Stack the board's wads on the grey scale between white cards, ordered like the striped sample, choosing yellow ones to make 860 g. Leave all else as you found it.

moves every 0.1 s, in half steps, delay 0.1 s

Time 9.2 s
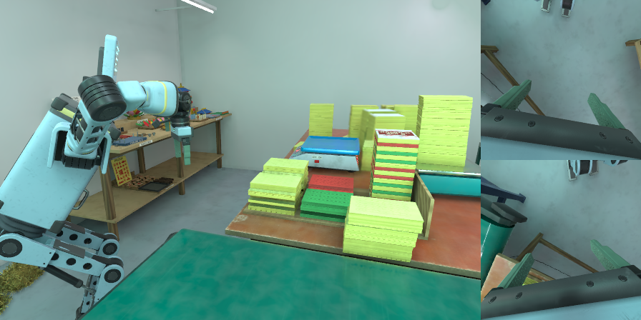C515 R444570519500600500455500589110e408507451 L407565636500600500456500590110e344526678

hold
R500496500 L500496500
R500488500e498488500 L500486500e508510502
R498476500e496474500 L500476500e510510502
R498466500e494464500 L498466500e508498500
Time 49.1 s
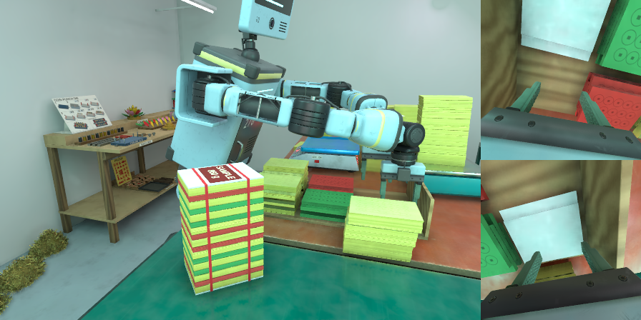C515 R618594460499600498594500465077e544522447 L619588501501600502406500534076e603516574

R502546502 L500548502
R504522514 L506522512
R508506522 L508508522
R509504528 L509500526
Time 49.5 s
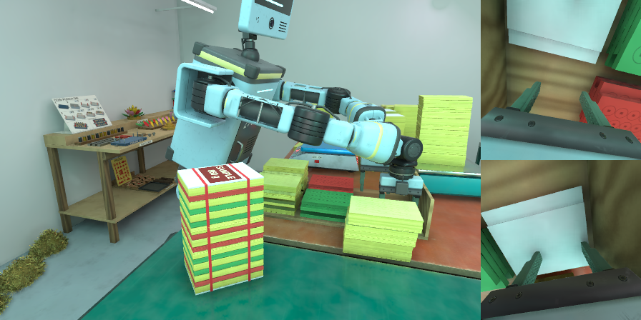C515 R618602461499600498594500465077e545528451 L620597503501600502406500535076e602522573

R510502524 L510496522
R504488510 L506486510498500500500
R498472492496500500500 L496474492496500502500
R489458464490500504500 L489470468492500504500
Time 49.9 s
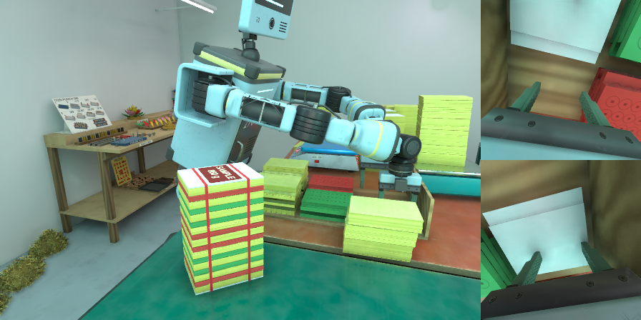C515 R620601465499600498594500465077e547528454 L621595506501600501406501534076e604521578

R479456446484500506500 L479474448488500506500
R475464433482500508500 L477484438484500506500
R477474438482500508500 L479494440484500504500
R487486462488500504500 L487498464490500504500
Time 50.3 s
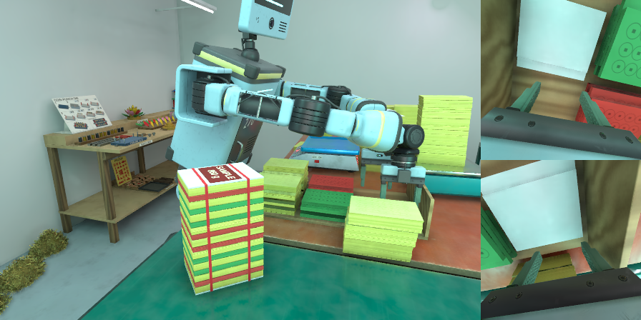C515 R615592452495599486594500465077e545522448 L617591495497600491406500535076e603520574

hold
R500498500
hold
hold
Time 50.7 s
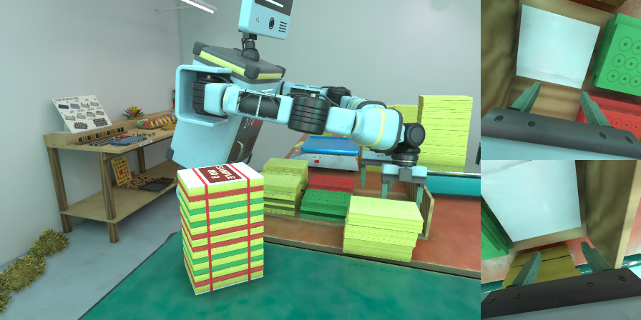C515 R614591449494598482594500465077e544520446 L616590492496599488406500535076e602521572

hold
R502524506506500498500 L498522498508500496500
R504544510512500496500 L498540496514500494500
R502548506510500496500 L498544496510500496500
R502536500504500498500 L502534498
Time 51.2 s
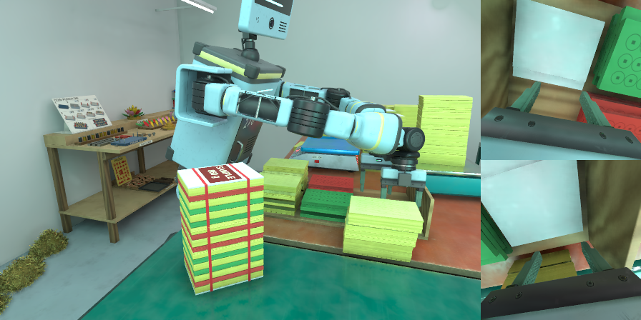C515 R614596451495599487594500465077e544523446 L615595492498600494406500535076e600523568

R500528502 L500528502
R502520504502500500500 L500520502502500498500
R502512506510500496500 L500510502510500496500
R504506512516500494500 L500504504516500494500
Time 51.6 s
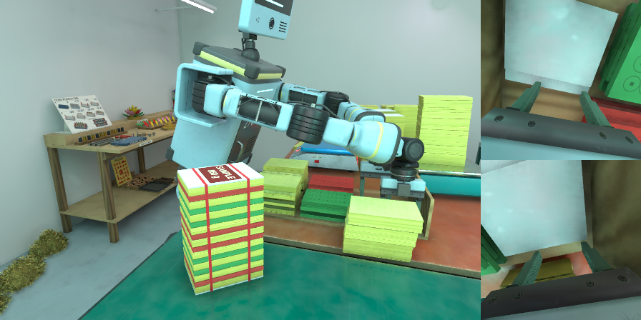C515 R615602451496599489594500465077e544527448 L616601492499600496406501534076e598526566

R504500508512500494500 L500502502
R502500504504500498500 L500506500504500498500
R502500506 L498506494
R504500510 L494502484
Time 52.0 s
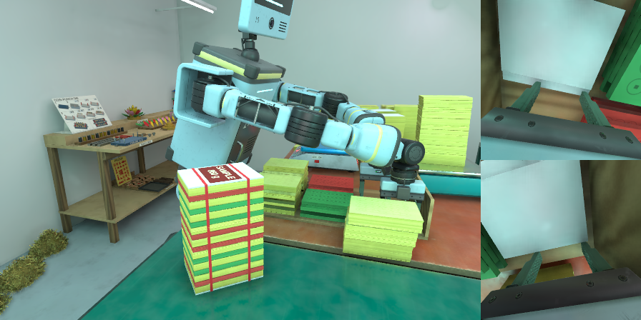C515 R615603452499600497594500465077e542528446 L616602492502600503406501534076e596526562

hold
R502498508 L496498492
R500484514502504500500 L500484498498504500500
R500466524502508500500 L504464506498510502500
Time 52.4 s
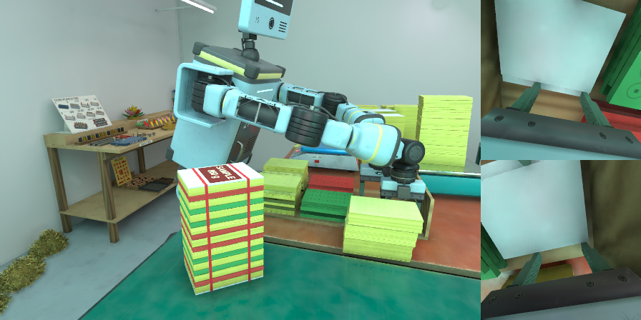C515 R616603453498600496594500465076e543528447 L615603491502600504406500534076e594526560

R499452548502514498500 L511450530498514502500
R501448572502518498500 L517448554496520500500e545456569
R502448588502520500500 L523448570496520502500
R504450598502520500500 L522448578498520502500
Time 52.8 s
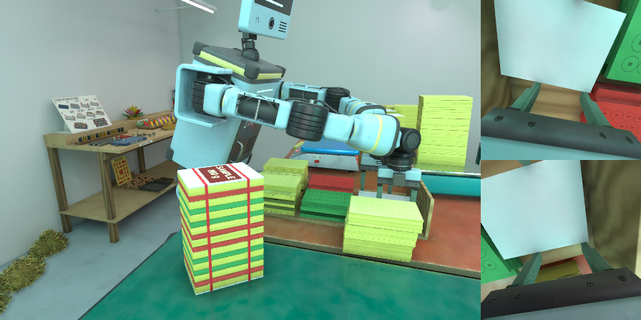C515 R615594460498600496590500457076e543523445 L619594498503600504410501543076e601520569

R506454600504518498500 L522452580498520502500
R506456600504518498500e525474539 L520454580498518502500
R508456600502516500500 L520454580498516502500
R508456604502516498500 L520454582498516502500
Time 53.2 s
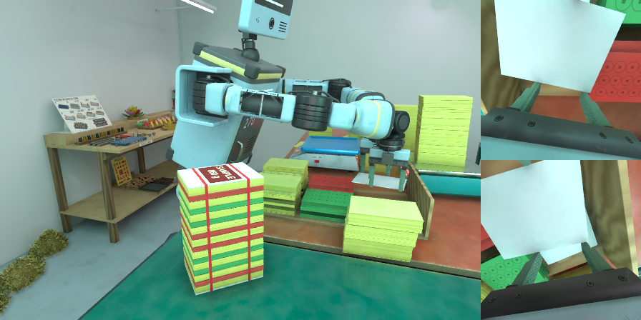C515 R616584480498600496583500445077e548518452 L624584517503600504417500555076e608512588

R508458604502514498500 L518458582498516502500
R510458602502514498500 L518458582498514502500
R510460598504512498500 L516460578498512502500
R510464588504510498500 L513464568498510502500
